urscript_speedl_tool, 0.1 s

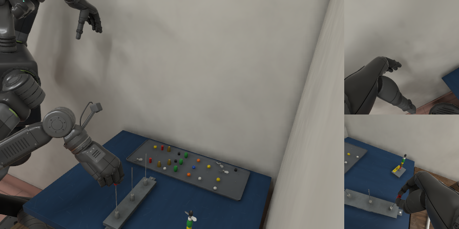R -130 528 614, 16 95 26, 84 0 -54, 0, tips 15 37 124, 16 58 125, 6 45 64, -10 41 57, -22 41 52. L -302 224 1084, -5 99 9, -44 6 -90, 96, tips 15 12 123, 21 -106 124, 4 -106 125, -13 -107 122, -28 -104 102. Base. Camera 693, 3 45 89, 100 -6 0

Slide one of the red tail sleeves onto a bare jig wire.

speedl(in_tool([-0.020, 0.000, 0.069, 0.00, 0.00, 0.00]), a=5) # right
rq_move(255) # right
set_thumb([0.000, 0.000, 0.000]) # right
set_index([0.000, 0.000, 0.000]) # right
set_middle([0.000, 0.000, 0.000]) # right
set_ring([0.000, 0.000, 0.000]) # right
set_little([0.000, 0.000, 0.000]) # right
speedl(in_tool([0.000, 0.000, 0.000, 0.00, 0.00, 0.00]), a=5) # left
rq_move(0) # left
set_thumb([0.000, 0.000, 0.000]) # left
set_index([0.000, 0.000, 0.000]) # left
set_middle([0.000, 0.000, 0.000]) # left
set_ring([0.000, 0.000, 0.000]) # left
set_little([0.000, 0.000, 0.000]) # left
set_base([0.000, 0.000, 0.00])
